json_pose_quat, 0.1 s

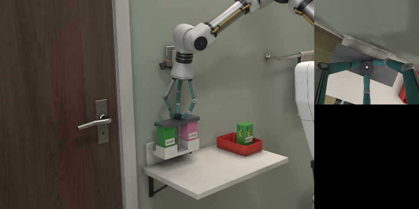R 555 145 991, 19 1 -98, -7 -100 -3, 27, tips 0 -19 199, 18 11 200, -16 10 198. Camera -567 992 1351, 81 -55 -22, -57 -82 -3
{"arm": {"position": [0.555, 0.145, 0.991], "rotation": [0.010, -0.995, 0.037, -0.095], "gripper": 0.027, "thumb": [0.000, -0.019, 0.199], "index": [0.018, 0.011, 0.200], "middle": [-0.016, 0.010, 0.198]}}

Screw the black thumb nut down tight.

{"arm": {"rotation": [0.008, -0.995, 0.010, -0.095], "thumb": [0.000, -0.020, 0.199], "index": [0.019, 0.011, 0.200], "middle": [-0.017, 0.011, 0.198]}}
